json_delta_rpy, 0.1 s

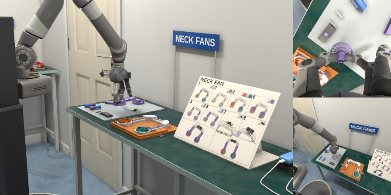R 422 -287 881, 0 0 -100, 90 44 0, 16, tips 0 -22 158, 30 113 167, 0 17 161, -30 114 166. Camera -985 -1645 1378, 75 62 -24, 64 -77 1

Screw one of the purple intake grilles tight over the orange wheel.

{"arm": {"position": {"x": -15.2, "y": -18.2, "z": 0.4}, "grip": 0.01}}
